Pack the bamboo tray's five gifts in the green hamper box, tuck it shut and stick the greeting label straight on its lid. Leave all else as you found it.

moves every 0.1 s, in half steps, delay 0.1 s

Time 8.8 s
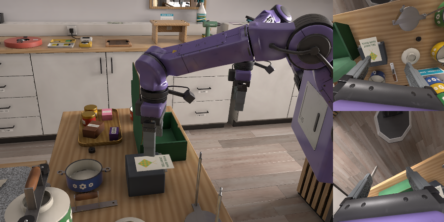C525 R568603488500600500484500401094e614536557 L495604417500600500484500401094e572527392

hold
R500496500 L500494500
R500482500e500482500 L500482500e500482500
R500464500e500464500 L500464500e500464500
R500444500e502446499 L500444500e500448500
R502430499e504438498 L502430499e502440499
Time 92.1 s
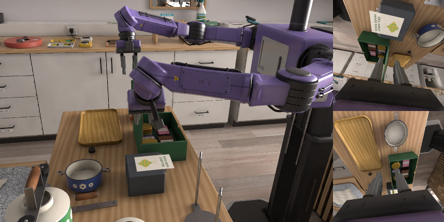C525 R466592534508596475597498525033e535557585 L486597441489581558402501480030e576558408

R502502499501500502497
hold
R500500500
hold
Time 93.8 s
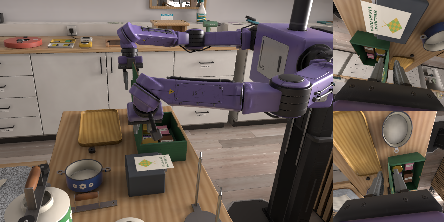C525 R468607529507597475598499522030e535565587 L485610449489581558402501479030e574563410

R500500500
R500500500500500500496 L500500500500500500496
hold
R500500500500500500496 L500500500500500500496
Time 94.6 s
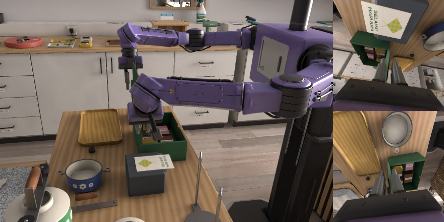C525 R468607529507597475598499522020e535565587 L485610449489581558402501479019e575563409

R500500500500500500496
R500498500500500500496 L500500500500500500496
R500498500500500500496
R500498500500500500497 L500500500500500500497
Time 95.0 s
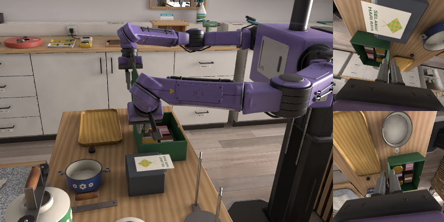C525 R468607529507597475598499522010e535565587 L485609449489581558402501479011e574563410

R500500500500500500497
L500500500500500500497
hold
R503500501500502500500 L503500501
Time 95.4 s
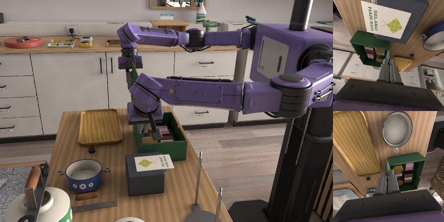C525 R468607529507597475598499522007e535565587 L485609449489581558402501479006e574563410

R504500500500508500497 L504500500500494500500
R507500501500514500500 L508500503500486500500
R510500502500520500500 L511500504500480500500
R512500501500524500500 L513500505500476500500
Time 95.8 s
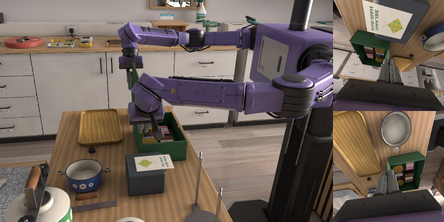C525 R468607529505597475598499518007e535565588 L485609449486581557403501475006e575562409

R513500501500530500500 L514500507500472500500
R515500500500534500500 L516500506500468500500
R518500501499540498500 L517500510500462500500
R520500500499544498500e507506536 L520500511500458500500e547498464
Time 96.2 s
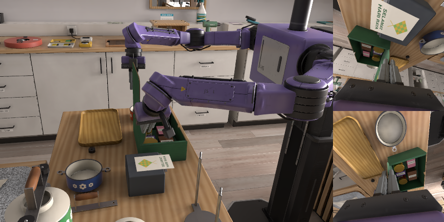C525 R470607530502597474600500505007e536566594 L487609449479581555407501463006e581561404

R521500497499550498500 L522500514500450500500
R523500497500556500500 L523500518500446500500
R525500493500562500500 L525500522499440498500
R528500490502568499500 L525500526500434500500
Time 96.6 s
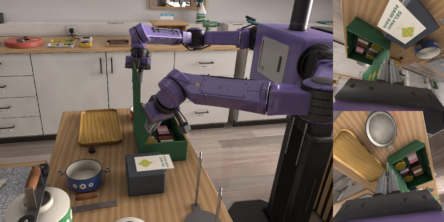C525 R473607529494597475597500477007e537566599 L490609451465581546421501439006e588560398

R529500487500574500500e506488524 L523500531500428500500
R531500482500578500500e505486515 L523500536499422503500e515476494
R534502478497584503500e504486514 L524504540498418505500
R535504476497586508500e501480508 L523506542499416512500e491488504
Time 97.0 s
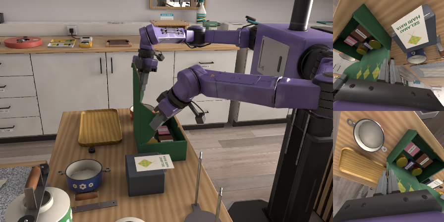C525 R477607528486597478584500446007e538564604 L494609454452581532445501417006e593556396

R538506472493588514500e501480508 L523510547499412518500e465486520
R540510471489588520500e499484503 L521514548502412525500e447494532
R542514471485584526500 L520518546503416531500e434498543
R541518473483574530500 L519522542504424538500e429514547
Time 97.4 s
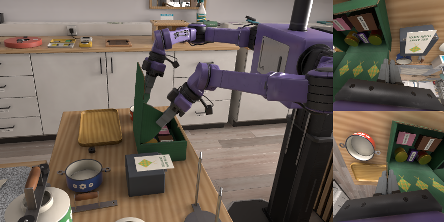C525 R483608524468594486546503411007e539562606 L498611462436577503492498400006e590554398

R539524480480556535500 L520526535502442545500
R537526486480540539500 L520530526500458548500
R534530494484522542500 L521532517496476550500
R532532499486510543500 L523534512494488546500
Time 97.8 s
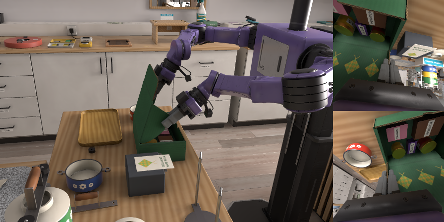C525 R489612521447584491516499401007e539561607 L501615467422560482523501403006e581557404

R529532500490502542500 L521532508493496543500
R525532502493498538500e510538517 L518532507492500541500
R522530501493498534500 L515528504492500536500
R518528501493498529500 L512526503493500534500
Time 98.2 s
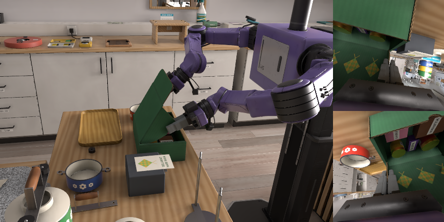C525 R493617522429569488513497401007e540565610 L505620468411540478526504403006e578565406

R516526502494500527500 L510524502493500529500
R513524501495500522500 L508522503493500525500
R512522501496500519500 L508520503495500522500
R510518502497498517500 L508516503496500519500
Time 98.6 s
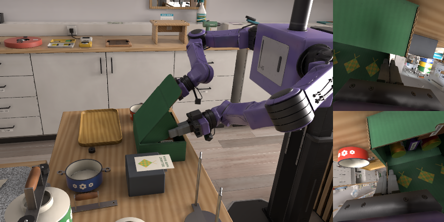C525 R495620522419557486514495401007e541570612 L506624468406525476525505403006e577571409

R507518501498498514500 L505514502497500517500
R507514501499498512500 L505512502498502514500
R504512500500500509500 L503508501498502510500
R504508500
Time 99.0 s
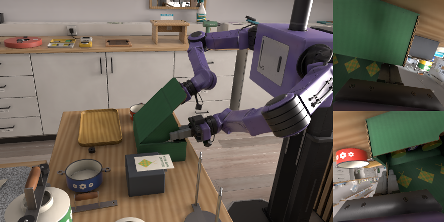C525 R496622522415549484515495401007e542573612 L507626469404515476525505403006e576576410

hold
hold
hold
R500500500500500500500
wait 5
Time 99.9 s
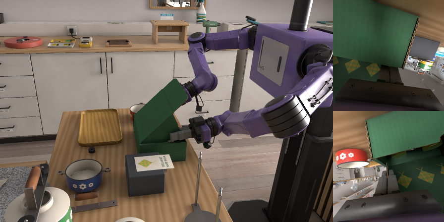C525 R496623522414548484515495401007e542574611 L507626469404514477524505403006e576577411

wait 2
R500500500500500500540
R500500500500500500540
R500500500500500500540
R500498500500500500519
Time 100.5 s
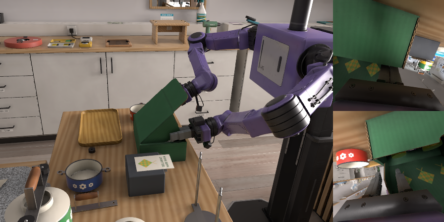C525 R496623522414548484515495401047e542574611 L507626469404514477524505403006e576576411

hold
hold
hold
R512494503
R529486507 L502502499497502499500e495490502
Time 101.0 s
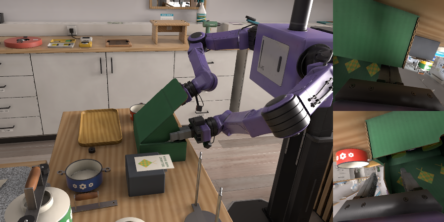C525 R496623522414548484515495401066e542574611 L507626469404514477524505403006e576576411

R548476514 L501502497496502500500e493486503
R561466519502498499500 L501502497495504498500e493482503
R553464540506492495500 L501502497495504498500
R530466568512482492500 L500502496495504498500e494478501
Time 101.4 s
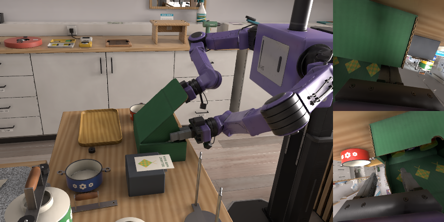C525 R501621523414548484515495401066e543574613 L507626468404514478523504403006e575575411

R503470591520472487500 L500500496495504498500
R487468600528460483500 L501500497495504498500e491476504
R481462581534450478500 L501500497496504500500
R483454549539442474500
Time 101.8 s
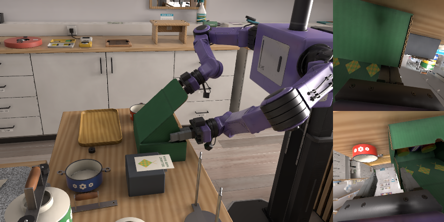C525 R505615534419555479527502404066e551566628 L507626468403514480521501402006e574572411

R484446518541438473500
R485442500542436472500
R488440492542434472500e499448494
R488440492544434472500e486452482
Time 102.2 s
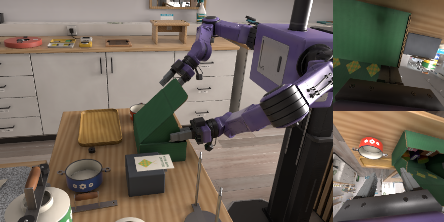C525 R503609541433568470552514416066e560556637 L507626468403514481519499402006e574570411

R490440493544432472500e475454469
R490440493544432472500e466456458
R492440492543432470500e459456446
R492440488543432470500
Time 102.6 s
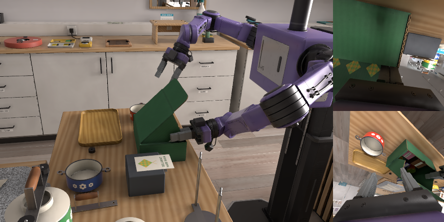C525 R500599540458585470582521447066e557549633 L507626468403514481519499402006e574570411

R498440470543432470500
R505442443544434472500
R513444411541438473500
R520450382540442476500e441448332
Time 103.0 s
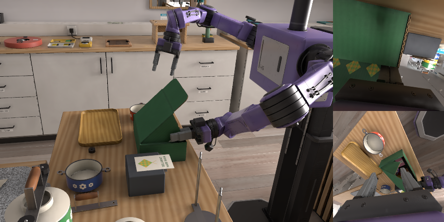C525 R499590537481596480597515483066e549541622 L507626468403514481519499402006e574570411

R519464365532452479500e451462320
R515482357528460483500e463480317
R506508360518472487500e476498329
R498530367e485516347
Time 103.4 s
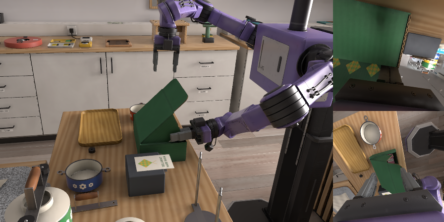C525 R501584518497600496599503513066e541534596 L507626468403514481519499402006e574570411

R500548393e490528389
R511556427
R522558462499500503500
R532556488
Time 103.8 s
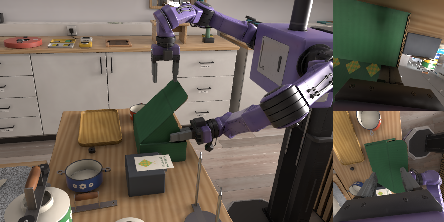C525 R501588502501600501598499520066e539537575 L507626467403514481519499402006e574570411

R533554501498500505500
R531554506497500508500
R526558504496500511500e493518529
R519562503497500517500e492522527
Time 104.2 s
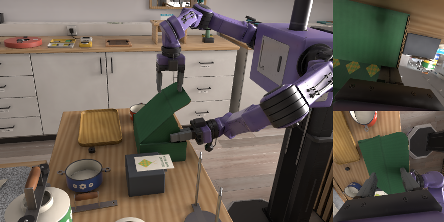C525 R506597499499600500598501520066e538539577 L507627467403514481519499402006e574570411

R504562500495500522500
R490558498493500529500
R479552496493500529500
R470548496494500527500
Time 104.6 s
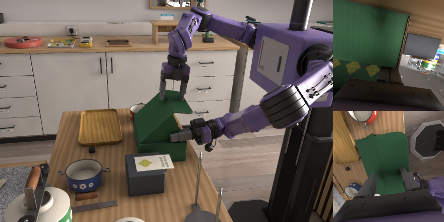C525 R508605499489599498597511520066e537541580 L507627467403514481519499402006e574570411

R465544496496500519500
R464542494496500515500
R464540494
R466538493
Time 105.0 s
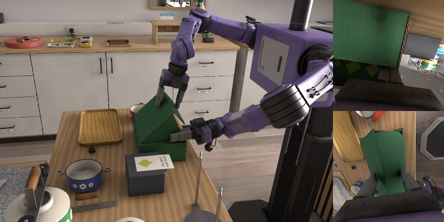C525 R504612498478597496595523520066e536544581 L507627467403514481519499402006e574570411

R472530495
R479520498
R489512500499502503500
Re498510501
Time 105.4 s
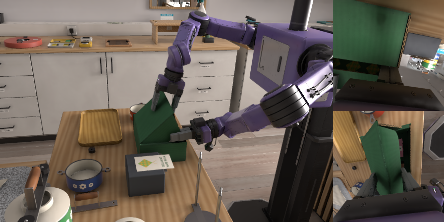C525 R500616497476597495595525520066e536547579 L507626467403514481519499402006e574570411

hold
hold
R496500502
L500500500500500500524
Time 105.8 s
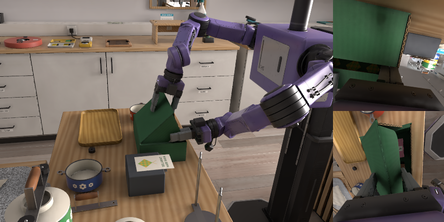C525 R499617497475597495595525519066e536548579 L507626467403514481519499402006e574570411

hold
hold
hold
hold
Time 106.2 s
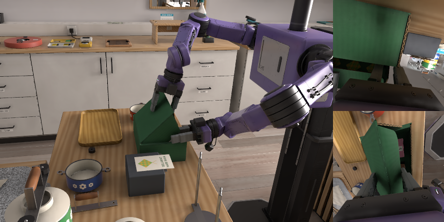C525 R499617497475597495595525519066e536548579 L507626467403514481519500402030e574570411

L511500504
L530496509
L551494512
L567490514
L572490510494500501500
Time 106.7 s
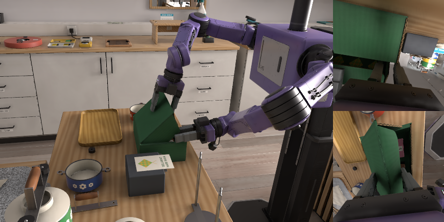C525 R499617497475597495595525519066e536548579 L512626469403514481519500402030e575571410

L568492505485502500500
R498506501501500506500 L551498492469506499500
R503514501499500513500 L529502476452508500500e496476500
R507522501496498519500 L512508464437510497500e485454505
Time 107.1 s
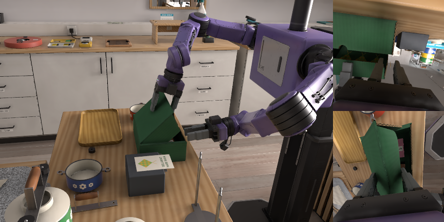C525 R499617497474596495595526519066e536548579 L522625469403513481518491402030e578574408

R512528501493498525500 L499510454427512498500e474440516
R514532502493498525497 L495514450420514498500e470436522
R515534504495500524509 L494514448416514498500e458430538
R517534503 L495514445416514498500e448424560
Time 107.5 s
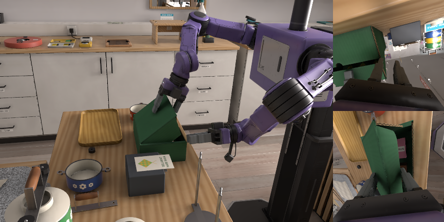C525 R500620498462592492590539518064e536547581 L522626463401507485511455411030e575566410

R517532503 L494514446416514498500e441426579
R518530505502498495500 L492514447416512498500e449438573
R517524503502498486500 L489514446416512498500e452450580
R514518502503498483500 L484514444416512498500e459462580
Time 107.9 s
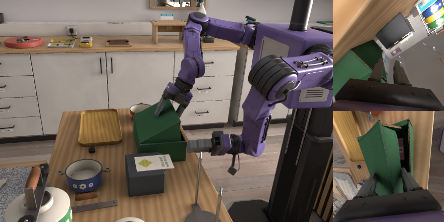C525 R503624498457590491588543518066e536548582 L522629455400502491504421439030e567555419

L473514444419512499500e459470586
R507506501501500493500 L466512447425512498500e462478596
L461510452434510499500e466486592
R504504500 L465508461446508498500e475492577
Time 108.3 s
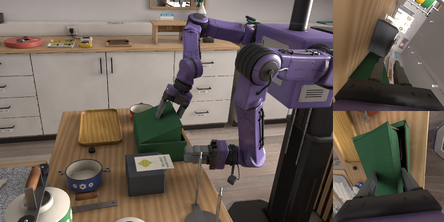C525 R504626498462592492590538518066e535549582 L519631447400500497501404472030e561550432

L472506471458506499500e484494549
L481504482473504499500e491500530
hold
hold
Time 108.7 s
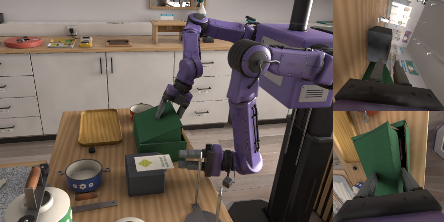C525 R504626498462592492590538518066e535549582 L514632442400500501500400498030e557549441

hold
hold
R500500500500500500500
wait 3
R500500500500500500506
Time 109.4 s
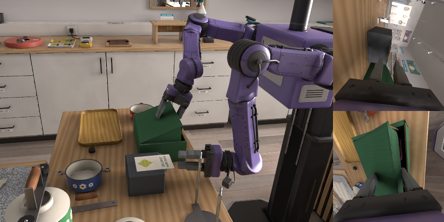C525 R504626498462592492590539518066e535549582 L513632441400500501500400500030e557549442

hold
hold
hold
R498500501499500498500
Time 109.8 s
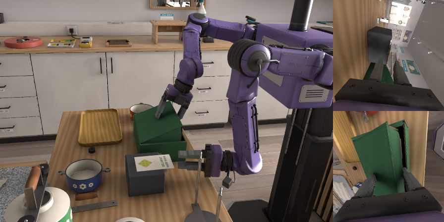C525 R504626498462592492590539518072e535549582 L514632441400500501500400500030e557549442

R504502500502500490500
R510506502504500481500 L499500498
R517508503508500468500 L488500497e496502519
R522512505510500458500 L475500493e491498539
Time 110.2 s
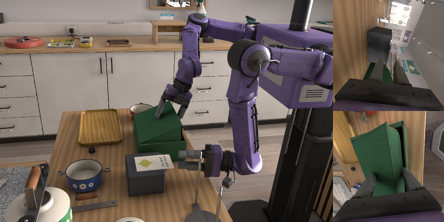C525 R505626498467594493592534518073e535549581 L513632441400500501500400500030e557549442

R527514506510500454500 L464500494e490502546
R527516506509498452500 L462500493
R524518505506498460500 L463500495
R519524503506498469500 L466500493
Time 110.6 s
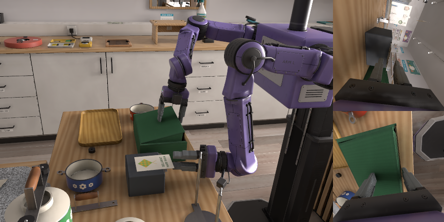C525 R508627499489599498597512519072e535551579 L508632440400500501500400500030e556549448

R513528501504500481500 L476500495
R507528501
hold
hold
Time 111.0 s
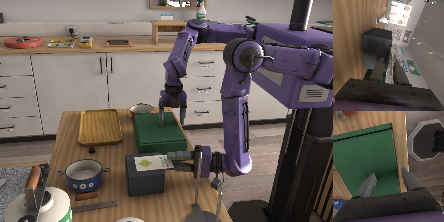C525 R509630499499600500598501520072e535554577 L505632440400500501500400500030e555549450

R503492501e500504504 L500498500
R503472501
R496448500
R484428498
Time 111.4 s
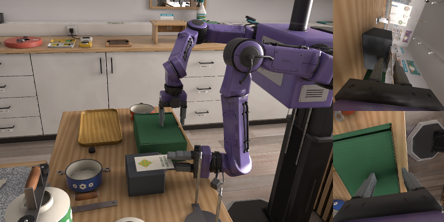C525 R510630499500600500598500520072e535555577 L505632440400500501500400500030e555549450

R467416499
R449412499e505470487
R438414499e505478482
R437420497
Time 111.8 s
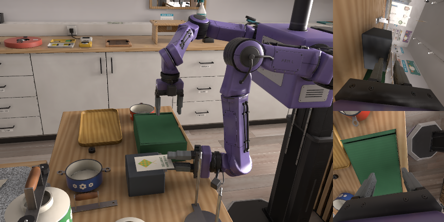C525 R506619499500600500598500520072e535550577 L505632440400500501500400500030e555549450

R447436499
R461452500
R476470500
R485482500
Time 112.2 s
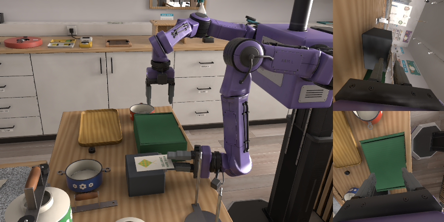C525 R497609499500600500598500520072e536547573 L505632440400500501500400500030e555549450

hold
hold
hold
hold
R500500500500500500496 L500500500498500501496
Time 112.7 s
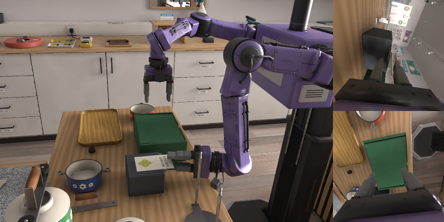C525 R495606499500600500598500520072e536546572 L505632440400500501500400500030e555549450

hold
R500500500500500500496 L500500500500500500496
L500500500500500500500
R502500499500500500496 L500500500500500500496
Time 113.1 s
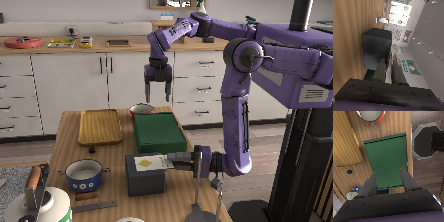C525 R495606499500600500598500520064e536546572 L505632440400500501500400500022e555549450

hold
R500500500500500500496 L500500500500500500496
R500500500
R500500500500500500496 L500500500500500500496
